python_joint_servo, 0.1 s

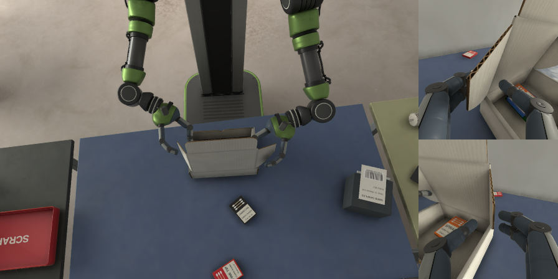R joints 13 -6 74 77 -75 -13, 533 -131 144, 86 42 -30, 47 -87 12, 34, tips 0 -26 145, 12 25 146, -12 24 146. L joints 13 10 50 79 -86 -17, 581 121 130, 75 -59 -29, -60 -80 4, 34, tips 0 26 145, 12 -25 147, -12 -25 146. Torso joints 816. Base. Camera 868 18 1016, -37 -6 -92, 2 100 -8
right.servo_j([0.223, -0.108, 1.299, 1.337, -1.317, -0.223])
right.gripper.move(0.034)
right.move_thumb(0.000, -0.026, 0.145)
right.move_index(0.012, 0.025, 0.146)
right.move_middle(-0.012, 0.024, 0.146)
left.servo_j([0.229, 0.183, 0.869, 1.380, -1.501, -0.292])
left.gripper.move(0.034)
left.move_thumb(0.000, 0.026, 0.145)
left.move_index(0.012, -0.025, 0.147)
left.move_middle(-0.012, -0.025, 0.146)
torso.move(0.816)
base.move(0.000, 0.000, 0.000)

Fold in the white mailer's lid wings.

right.servo_j([0.216, -0.115, 1.340, 1.311, -1.317, -0.146])
right.move_thumb(0.000, -0.025, 0.145)
right.move_middle(-0.012, 0.025, 0.147)
left.servo_j([0.230, 0.155, 0.959, 1.334, -1.506, -0.215])
left.move_index(0.012, -0.025, 0.146)
